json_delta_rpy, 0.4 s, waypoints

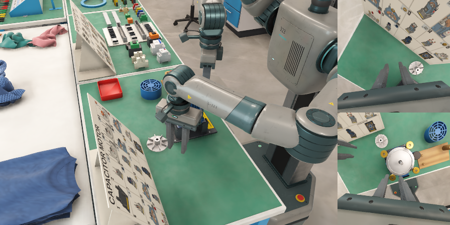R 495 43 1033, 0 0 -100, -45 -89 0, 36. L 654 199 939, 0 0 -100, 71 -71 0, 36. Base. Camera 877 769 1621, -24 -71 -66, -95 32 0

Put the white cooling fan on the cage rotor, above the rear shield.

{"right": {"position": {"x": -5.6, "y": -101.1, "z": 15.3}, "rotation": {"roll": 0.0, "pitch": -0.1, "yaw": 4.8}}, "left": {"position": {"x": 27.5, "y": -124.4, "z": -33.3}, "rotation": {"roll": -0.2, "pitch": -0.4, "yaw": -0.1}}, "base": {"forward": -0.1, "left": 0.2, "turn_left": 0.0}}
